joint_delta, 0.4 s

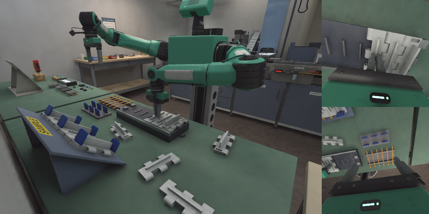R joints 114 56 -95 97 -75 102 -138, 576 -343 308, 0 0 -100, 0 -100 0, 110. L joints 86 28 -95 112 -96 85 -95, 488 54 66, -1 0 -100, 0 100 0, 5. Torso joints 600. Base. Camera 1035 563 409, -69 -62 -38, -66 75 0

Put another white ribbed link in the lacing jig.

L500499499499500500499521 B500500500
